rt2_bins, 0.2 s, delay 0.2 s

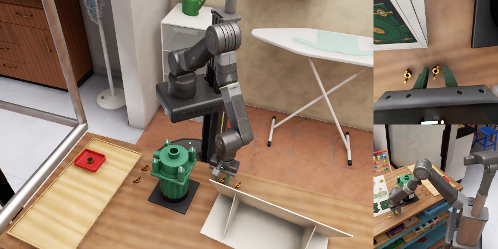R 103 543 15, 0 0 -100, 69 -73 0, 34. Base. Camera 552 1203 1037, -29 -68 -67, -92 38 2

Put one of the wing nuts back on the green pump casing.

0 128 128 128 128 128 128 255 128 128 128
